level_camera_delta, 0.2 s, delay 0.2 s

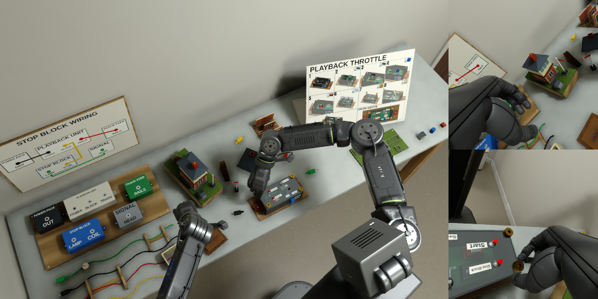R 149 1327 576, 0 100 0, -35 0 -94, 10, tips 10 24 104, 15 56 106, 6 37 59, -8 34 53, -18 34 47. L -76 1174 418, 0 100 1, 35 1 -94, 24, tips 13 -21 104, 20 -57 105, 5 -58 105, -8 -34 55, -18 -33 50. Base. Camera 2256, 2 87 49, 100 -2 0

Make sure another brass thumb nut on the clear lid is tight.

R500500500500500500503t502497500i498502500m500499503r500500502l500500502 L500500500500500500501t500500500m500500500r500500499l500500500 B500500500
